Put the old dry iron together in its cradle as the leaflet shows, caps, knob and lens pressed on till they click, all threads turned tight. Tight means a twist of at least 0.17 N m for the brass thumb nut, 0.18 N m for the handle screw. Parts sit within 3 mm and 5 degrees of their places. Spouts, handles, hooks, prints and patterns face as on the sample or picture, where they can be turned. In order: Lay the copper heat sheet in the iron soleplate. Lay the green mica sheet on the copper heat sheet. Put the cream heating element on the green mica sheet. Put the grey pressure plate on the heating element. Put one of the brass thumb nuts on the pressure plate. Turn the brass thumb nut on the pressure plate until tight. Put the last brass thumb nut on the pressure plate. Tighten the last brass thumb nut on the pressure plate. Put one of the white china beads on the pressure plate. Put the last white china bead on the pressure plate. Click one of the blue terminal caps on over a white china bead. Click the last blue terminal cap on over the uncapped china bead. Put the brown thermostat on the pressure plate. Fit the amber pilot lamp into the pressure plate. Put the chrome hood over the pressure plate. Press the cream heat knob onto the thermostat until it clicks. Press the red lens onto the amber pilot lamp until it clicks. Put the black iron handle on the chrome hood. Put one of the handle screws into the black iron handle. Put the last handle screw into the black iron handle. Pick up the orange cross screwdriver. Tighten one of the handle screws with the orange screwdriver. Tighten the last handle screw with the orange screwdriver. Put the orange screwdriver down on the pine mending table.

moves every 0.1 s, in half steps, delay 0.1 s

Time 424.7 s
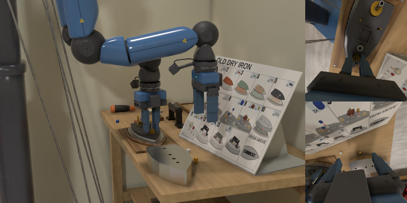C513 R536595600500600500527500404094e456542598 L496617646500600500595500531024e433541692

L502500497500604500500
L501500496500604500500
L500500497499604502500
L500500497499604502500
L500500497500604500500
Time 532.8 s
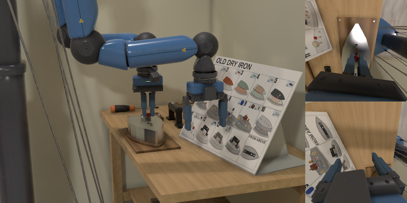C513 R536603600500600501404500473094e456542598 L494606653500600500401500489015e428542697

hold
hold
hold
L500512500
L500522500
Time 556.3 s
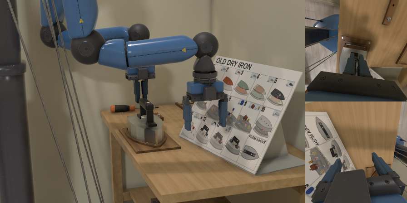C513 R536603600500600501404500473094e456542598 L488601680501600501596499527014e411542704

L502510487
hold
hold
hold
hold
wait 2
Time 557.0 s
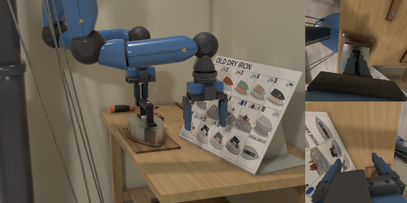C513 R536603600500600501404500473094e456542598 L488603677500600500596500526014e413542704

L499506502
L499512502
L500514500
L500514500
L500512500
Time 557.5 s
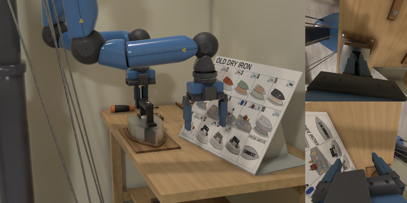C513 R536603600500600501404500473094e456542598 L488606677500600500596500526014e413542704

L500508500
L500506500
L500506500
hold
hold
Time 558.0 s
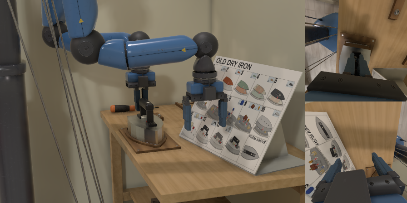C513 R536603600500600501404500473094e456542598 L488607677500600500596500526014e413542704

hold
L500504500
L500502500
hold
L502502501
L500502503
hold
L496502502
hold
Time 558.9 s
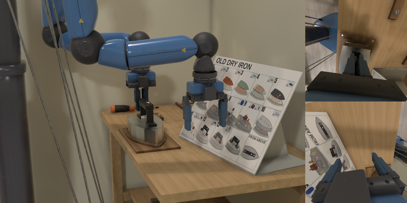C513 R536603600500600501404500473094e456542598 L488607678500600500596500526014e413542704

L498500499
L497500498
L498500496
L500500497
hold
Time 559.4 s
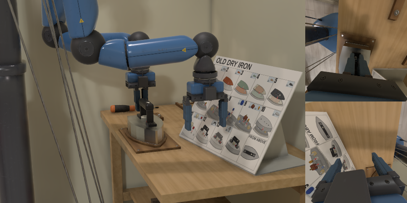C513 R536603600500600501404500473094e456542598 L488607678500600501596500527014e413542704

L498502499
hold
L498502499
hold
hold
L498506499
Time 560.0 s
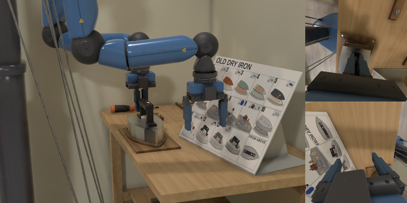C513 R536603600500600501404500473094e456542598 L488608678500600500596500527014e413542704

L498510499
L500512500
L500512500
hold
hold
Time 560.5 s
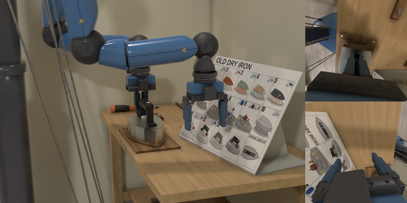C513 R536603600500600501404500473094e456542598 L488610678500600500596500526014e413542704

L500504497500500500512
hold
hold
hold
L500500500
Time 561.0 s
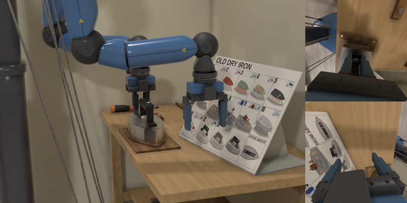C513 R536603600500600501404500473094e456542598 L488611678500600500596500526026e413542704

hold
hold
L502488501
L502476504500498500500
L504476518500486500500
L508482533500476500500
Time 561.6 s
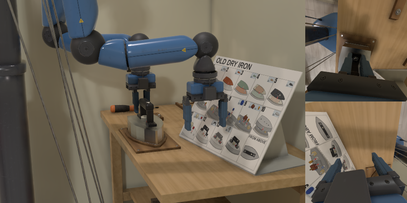C513 R536603600500600501404500473094e456542598 L488608678500600500596500527026e413542704

L511490538500468500500
L510496537500464500500
L510500537500464500500
L509500534500464500500
L509500534500464500500
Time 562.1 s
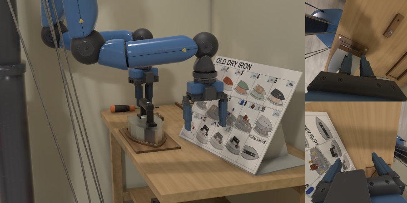C513 R536603600500600501404500473094e456542598 L491606688500600500584500554026e412542703

L508500536500464500503
L511502536501464498500
L511502536503464500500
L511502536502464501500
L511502536500464500500
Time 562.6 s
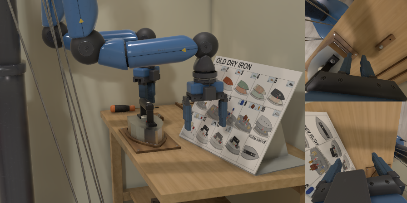C513 R536603600500600501404500473094e456542598 L493606698500600500560500580029e414542702

L509504534500464500500
L508506536500464500500
L509506534500464500500
L509506534500464500500
L512508534503464500500
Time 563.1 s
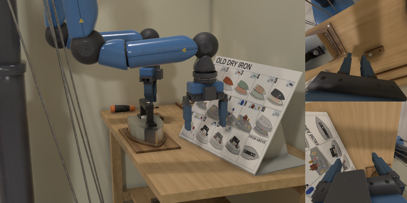C513 R536603600500600501404500473094e456542598 L496607708500600499529501596029e417542702

L512510534503466500500
L510514533500464500500
L512518531500464500500
L512524527500464500500
L512530524500468500500
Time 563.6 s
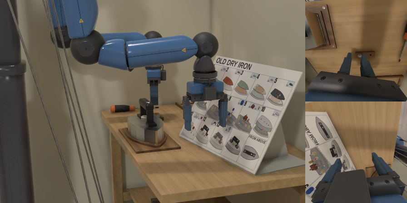C513 R536603600500600501404500473094e456542598 L500612718500600500491500600029e422542702

L511530516500480500500
L508526506500492500500
L504514501501498498500
L500504500
hold
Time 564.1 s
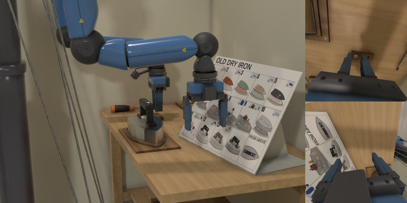C513 R536603600500600501404500473094e456542598 L502618720500600500478500598029e426542703

hold
hold
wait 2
L500504500
L500510500
L500518500
